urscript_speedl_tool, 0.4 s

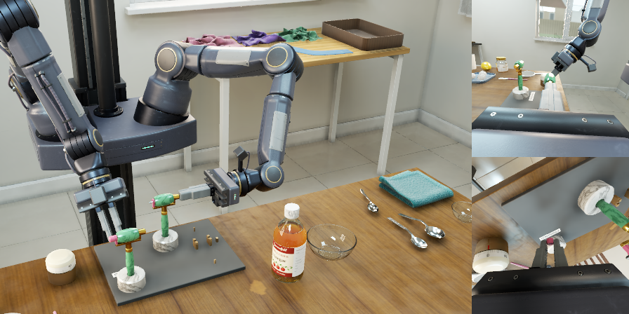R -262 719 1033, 35 81 -47, 93 -29 21, 12. L -111 656 1111, -91 0 -42, -42 0 91, 0. Base. Camera 794, 1 45 89, 100 -2 0

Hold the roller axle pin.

speedl(in_tool([-0.001, 0.050, -0.074, -0.16, 0.63, 1.35]), a=5) # right
rq_move(254) # right
speedl(in_tool([0.000, 0.000, 0.000, 0.00, 0.00, 0.00]), a=5) # left
rq_move(255) # left
set_base([0.000, 0.000, 0.000])
